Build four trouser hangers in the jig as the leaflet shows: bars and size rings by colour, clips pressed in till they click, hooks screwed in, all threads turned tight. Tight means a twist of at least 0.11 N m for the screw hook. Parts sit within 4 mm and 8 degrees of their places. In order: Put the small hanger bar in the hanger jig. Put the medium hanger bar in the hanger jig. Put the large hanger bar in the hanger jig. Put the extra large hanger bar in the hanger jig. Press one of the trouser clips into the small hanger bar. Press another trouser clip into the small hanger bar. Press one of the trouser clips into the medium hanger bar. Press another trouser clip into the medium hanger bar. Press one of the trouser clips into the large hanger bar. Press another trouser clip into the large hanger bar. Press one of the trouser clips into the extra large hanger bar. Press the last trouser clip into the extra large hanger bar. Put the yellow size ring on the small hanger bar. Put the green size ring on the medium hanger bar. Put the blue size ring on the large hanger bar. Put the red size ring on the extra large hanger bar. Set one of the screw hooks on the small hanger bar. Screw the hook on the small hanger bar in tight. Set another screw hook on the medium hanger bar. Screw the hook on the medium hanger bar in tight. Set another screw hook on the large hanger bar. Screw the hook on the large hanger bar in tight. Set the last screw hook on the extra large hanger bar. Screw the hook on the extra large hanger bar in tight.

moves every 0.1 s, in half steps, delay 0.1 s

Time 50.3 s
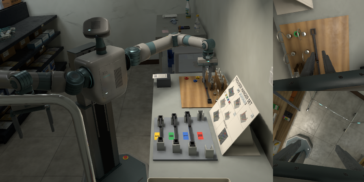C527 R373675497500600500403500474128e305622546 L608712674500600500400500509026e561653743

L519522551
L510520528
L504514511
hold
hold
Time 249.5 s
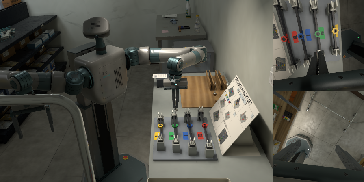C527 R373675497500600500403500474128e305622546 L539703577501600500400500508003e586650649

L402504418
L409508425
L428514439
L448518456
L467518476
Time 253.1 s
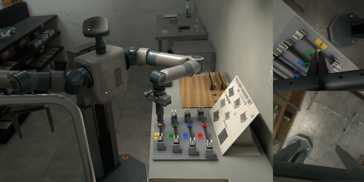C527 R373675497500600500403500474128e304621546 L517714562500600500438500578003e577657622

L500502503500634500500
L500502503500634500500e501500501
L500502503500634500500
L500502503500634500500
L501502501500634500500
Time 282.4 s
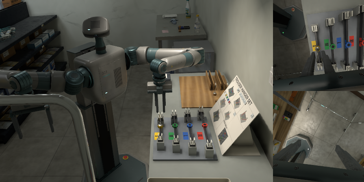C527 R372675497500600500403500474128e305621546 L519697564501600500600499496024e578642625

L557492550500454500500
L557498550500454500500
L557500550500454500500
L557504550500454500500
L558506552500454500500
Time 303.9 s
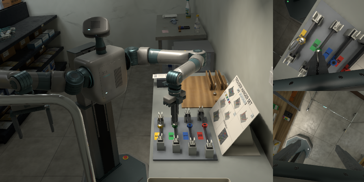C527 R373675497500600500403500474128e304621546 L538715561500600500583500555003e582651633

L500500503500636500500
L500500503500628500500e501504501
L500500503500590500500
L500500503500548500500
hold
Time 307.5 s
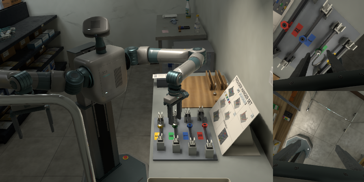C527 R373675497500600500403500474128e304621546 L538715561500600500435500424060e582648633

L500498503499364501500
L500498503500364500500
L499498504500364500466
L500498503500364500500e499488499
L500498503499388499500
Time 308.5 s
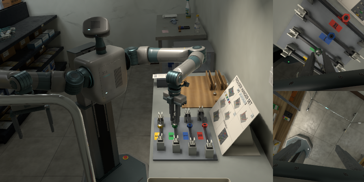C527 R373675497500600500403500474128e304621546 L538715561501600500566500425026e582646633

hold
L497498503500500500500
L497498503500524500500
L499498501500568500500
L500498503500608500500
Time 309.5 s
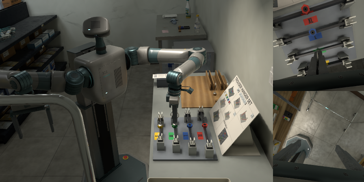C527 R373675497500600500403500474128e304621546 L538715561500600500468500405003e582648634

L500498503500636500500
L500498503500636500500
L500500503500636500500e498500496
L499500504500636500500
L499498504500636500500
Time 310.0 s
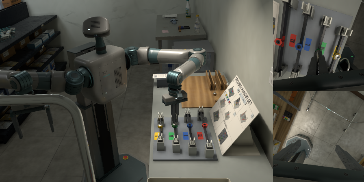C527 R373675497500600500403500474128e304621546 L538715561500600500402500478003e582649633

L499498504500636500500
L500498503500636500500
L500500503500636500500e501506501
L500500503500636500500
L500498503500636500500
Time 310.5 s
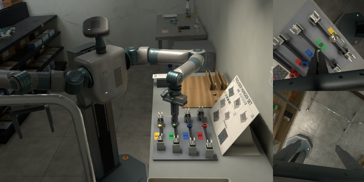C527 R373675497500600500403500474128e304621546 L538715561500600500431500572003e582650633

L500498503500636500500e501504501
L500500503500636500500
L500500503500636500500
L500500503500636500500e500498500
L500500503500638500500
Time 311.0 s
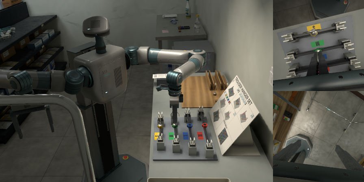C527 R373675497500600500403500474128e304621546 L538715561500600500526500597003e582651633

L500500503500638500500
L500500503500636500500
L500500503500636500500
L500500503500636500500e498502496
L500500503500636500500
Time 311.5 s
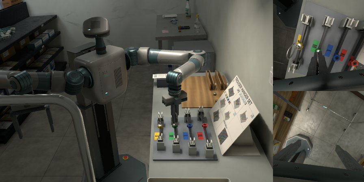C527 R373675497500600500403500474128e304621546 L538715561500600500596500527003e582652633

L500500503500612500500
L500500503500568500500
hold
hold
hold
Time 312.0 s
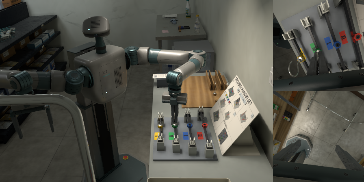C527 R373675497500600500403500474128e304621546 L538715561500600500595500468003e582652633

hold
L499498501500500500519
hold
hold
L500498503
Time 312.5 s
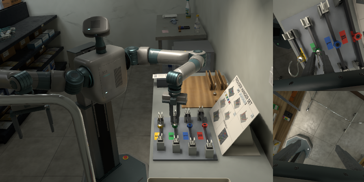C527 R373675497500600500403500474128e304621546 L538715561500600500595500468022e582652633

L499498504500476500538
L499498504500432500500
L500498503500392500500e500496500
L500498503500372500500
L500498503500366500500
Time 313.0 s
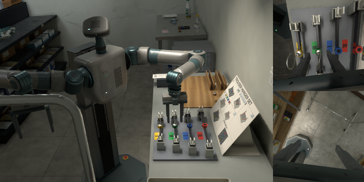C527 R373675497500600500403500474128e304621546 L538715561500600500600500510060e582652633

L500498503500364500500
L500498503500364500500e500494500
L500500503500364500500
L500498503500364500500
L500498503500364500500
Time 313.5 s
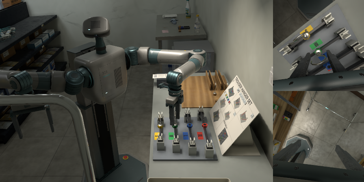C527 R373675497500600500403500474128e304621546 L538715561500600500543500590060e582651633

L500498503500364500500
L500498503500364500500e500492500
L500498503500364500500
L499498501500364500500
L497500503500364500500
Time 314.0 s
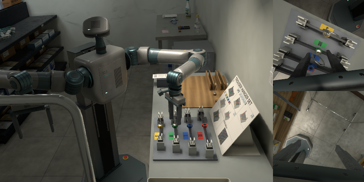C527 R373675497500600500403500474128e304621546 L538715561500600500445500584060e582650634

L500498503500364500500
L500498503500364500500e500492500
L500498503500364500500
L500498503500364500500
L499498504500364500500
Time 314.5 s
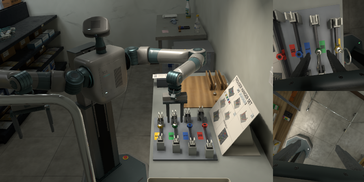C527 R373675497500600500403500474128e304621546 L538715561500600500400500496060e582649634

L500498503500364500500
L500498503500364500500e500492500
L500498503500364500500
L500498503500364500500
L499498501499364501500
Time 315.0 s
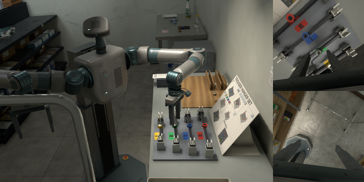C527 R373675497500600500403500474128e304621546 L538715561500600500452501412060e582648633

L500498503499364501500
L500498503500364500466e500494500
L500500503500364500500
L499498501500390500500
L499498501500432500500
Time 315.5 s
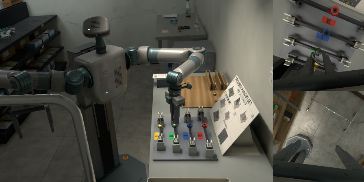C527 R373675497500600500403500474128e304621546 L538715561500600500549500413026e582647633

L500498503
hold
L500498503499500499474
hold
hold
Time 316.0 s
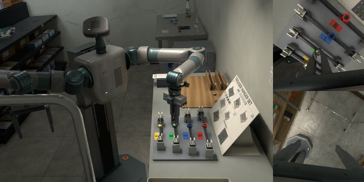C527 R373675497500600500403500474128e304621546 L538715561500600500566500425003e582647633

hold
L500498503500524500500
L500498503500568500500
L499498504500608500500e500500500
L499500504500628500500
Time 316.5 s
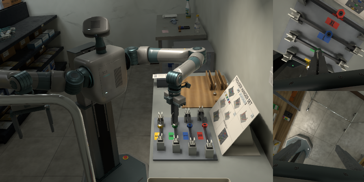C527 R373675497500600500403500474128e304621546 L538715561501600500547500411003e582647633

L500500503500634500500
L500500503500636500500
L500500503500636500500
L500500503500636500500e498506496
L500500503500636500500
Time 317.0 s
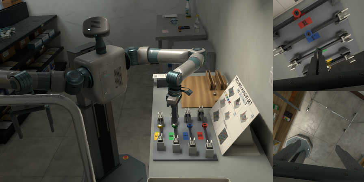C527 R373675497500600500403500474128e304621546 L538715561500600500450500414003e582649634

L500500503500636500500
L500500503500636500500
L500500503500636500500e498504496
L500500503500636500500
L500500503500636500500
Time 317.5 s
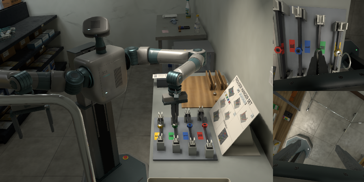C527 R373675497500600500403500474128e304621546 L538715561500600500400500498003e582650633

L500500503500636500500e498500496
L500500503500636500500
L500500503499636499500
L500500503499636499500
L500500503500636500500
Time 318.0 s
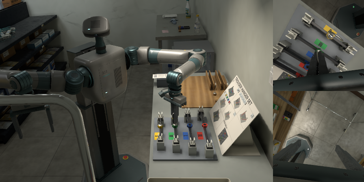C527 R373675497500600500403500474128e304621546 L538715561500600500447500585003e582650633

L500500503500636500500e498502496
L500500503500636500500
L500500503500636500500
L500500503500636500500
L500500503500638500500
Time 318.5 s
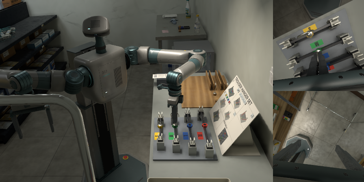C527 R373675497500600500403500474128e304621546 L538715561500600500545500589003e582651633

L500500503500638500500e499502499
L500500503500636500500
L500500503500636500500
L500500503500636500500e501502501
L500500503500612500500
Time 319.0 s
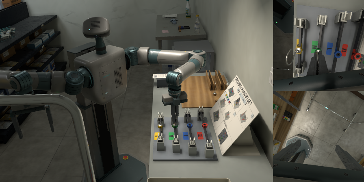C527 R373675497500600500403500474128e304622546 L538715561500600500600500507003e582652633

L500500503500568500500
hold
hold
hold
hold
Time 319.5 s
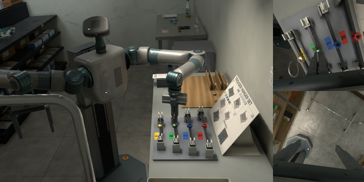C527 R373675497500600500403500474128e304621546 L538715561500600500595500468003e582652633

L500500503500500500519
hold
hold
hold
L499498501500478500538
L499498501500438500500
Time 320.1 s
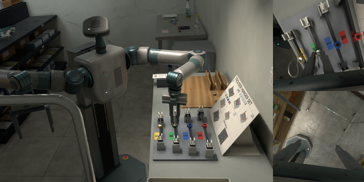C527 R373675497500600500403500474128e304621546 L538716561500600500595500468022e582652633

L500498503500402500500
L500498503500384500500e500496500
L500498503500378500500
L500498503500376500500
L500498503499376499500
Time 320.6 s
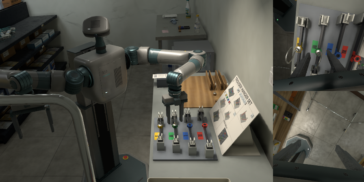C527 R373675497500600500403500474128e304621546 L538716561500600500595500533060e582652633

L500498503499376499500e500494500
L500498503500376500500
L500498503500376500500
L499498504500376500500
Re503500497 L500498503500378500500e499496499
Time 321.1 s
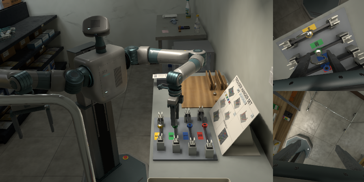C527 R373675497500600500403500474128e304620546 L538716561500600500529500596060e582651633

L500498503500378500466
L500498503500376500500
L497498503500398500500
L499498501500438500500
hold
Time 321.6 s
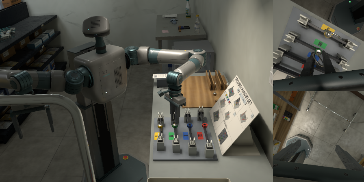C527 R373675497500600500403500474128e304620546 L538715561500600500443500582026e582651633

hold
L500498503500500500474
hold
hold
hold
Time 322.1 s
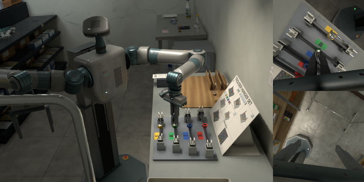C527 R373675497500600500403500474128e304620546 L538715561500600500434500575009e582651633

L499498504500522500500
L499500504500562500500e500498500
L500500503500598500500
L500500503500618500500
L500500503500624500500
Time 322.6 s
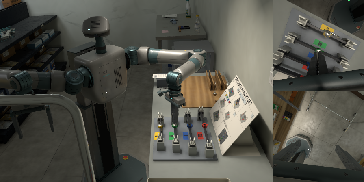C527 R373675497500600500403500474128e304621546 L538715561500600500460500591003e582651633

L500500503500624500500
L500500503500624500500e500498500
L500500503500624500500
L500500503500626500500
L500500503500626500500
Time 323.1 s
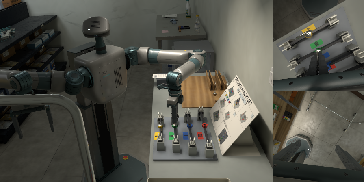C527 R373675497500600500403500474128e305621546 L538716561500600500550500587003e582651633

L500500503500626500500
L500500503500624500500
L500500503500610500500e501502501
L500500503500586500500
L500500503500556500500
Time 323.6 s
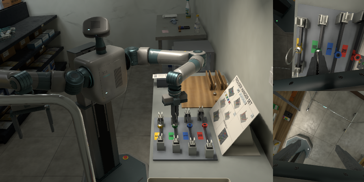C527 R373675497500600500403500474128e305621546 L538716561500600500599500513003e582652633

hold
hold
hold
hold
L500500503500502500521
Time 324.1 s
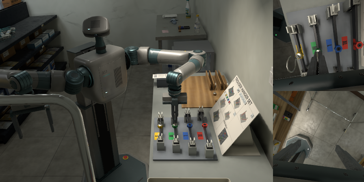C527 R373675497500600500403500474128e304620546 L538716561500600500599500489003e582652633

hold
hold
hold
L499494504
L499482504
L500462503
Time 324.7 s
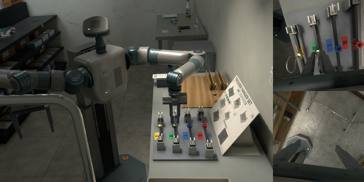C527 R373675497500600500403500474128e304620546 L538716561500600500599500488024e582652633

L500432503
L500410503500498500500
L503408508500488500500
L511424518500478500500e499450513
L522448533500466500500e506460532
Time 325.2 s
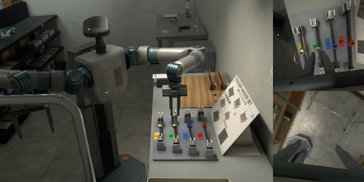C527 R373675497500600500403500474128e304620546 L538702561500600500599500490024e582644633

L533468548500460500500
L539482556500456500500
L542490558500454500500
L542494558500454500500
L543498560501454501500
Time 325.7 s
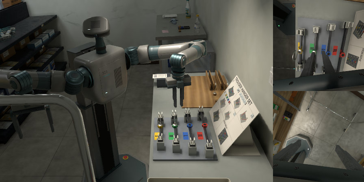C527 R373675497500600500403500474128e304621546 L545695570500600500598500519024e584639644

L543500560501454501500
L543502560500454500500
L542502558500454500500
L542502558500454500500
L542502558500454500500e504498571
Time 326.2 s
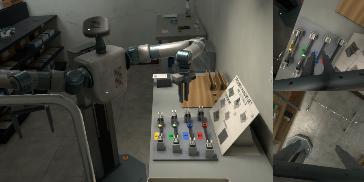C527 R373675497500600500403500474128e304621546 L554695582500600500585500552024e587640660

L543502560500454500500
L543502560500454500500
L543502560500454500500
L542502558501454499500
L542502558501454499500
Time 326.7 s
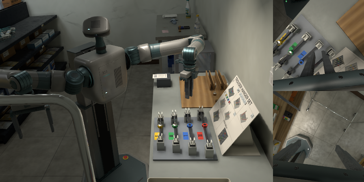C527 R373675497500600500403500474128e304621546 L564696595500600499562501578024e588640676

L542502558500454500500
L543504560500454500500
L543504560500454500500
L543504560500454500500
L542504558500454500500e486504557
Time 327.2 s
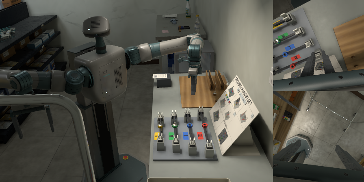C527 R373675497500600500403500474128e304621546 L573697607500600499532500595024e586642690

L542506558500454500500e485502556
L540506557500454500500
L542506558500454500500
L542508558503454500500
L542508558503454500500
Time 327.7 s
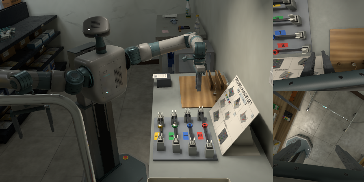C527 R373675497500600500403500474128e305621546 L582698619500600499497501600024e583644704

L543508557501454499500
L543508557500454500500
L540508557500454500500
L540508557500454500500
L540508557500454500500
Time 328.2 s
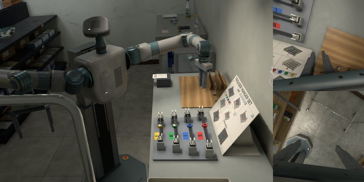C527 R373675497500600500403500474128e305621546 L592700631500600500462500593024e579646714

L542510558501454499500
L542510558501454499500
L540510557501454499500
L540510557500454500500
L542510556499454499500
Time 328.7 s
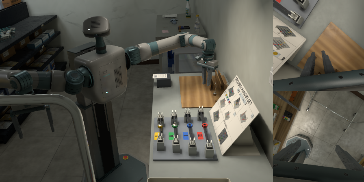C527 R373675497500600500403500474128e305621546 L601702644500600500433500574024e575648723

L543510557499454499500
L540510557501454499500
L540510557501454499500
L540510557501454499500
L540512557500454500500
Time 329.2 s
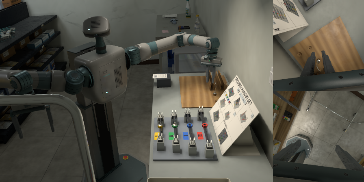C527 R373675497500600500403500474128e305621546 L610705656500600500411500546024e571650730

L540512557500456500500
L542514556500458500500
L542516556501464499500
L537520552501476499500
L531522543
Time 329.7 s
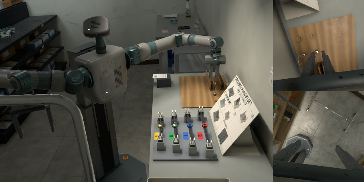C527 R373675497500600500403500474128e305621546 L620708668499600500401499515024e568651734

L520520531
L511516518
L503508508
L500502503
hold
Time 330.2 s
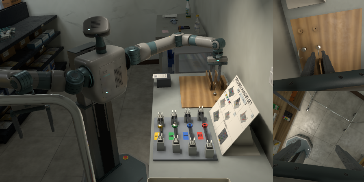C527 R373675497500600500403500474128e305621546 L625713674500600500401500510024e567652736

hold
hold
hold
L496498499
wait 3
L499510501
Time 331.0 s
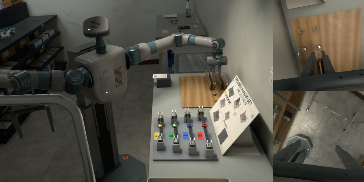C527 R373675497500600500403500474128e305621546 L624713674500600500401500510024e567652736

L499524501
L500546503
L499560501
Re501500499 L499568501e500502500
L499564501
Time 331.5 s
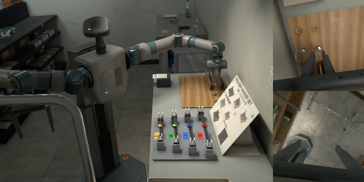C527 R373675497500600500403500474128e305621546 L624721674500600501401500510024e567653736

L500552500
L499542501
L497530500
L497518500
L499508501
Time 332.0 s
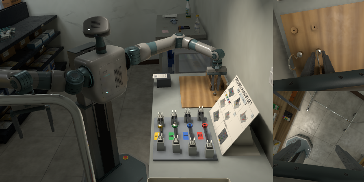C527 R373675497500600500403500474128e305621546 L625732674500600500401500510024e567654735

L499502501
hold
L499498501500500500476
hold
hold
